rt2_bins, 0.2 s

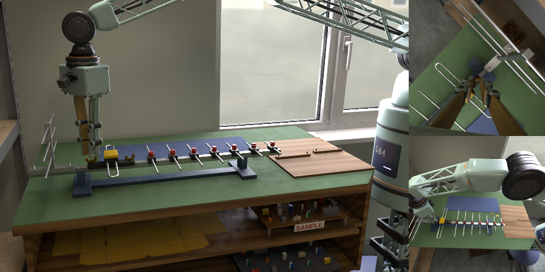R 1097 -56 923, 0 0 -100, 62 -79 0, 22. Base. Camera 1041 1078 1293, -23 -93 -29, -97 24 0

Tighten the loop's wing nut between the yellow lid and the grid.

0 128 128 128 128 128 192 223 128 128 128
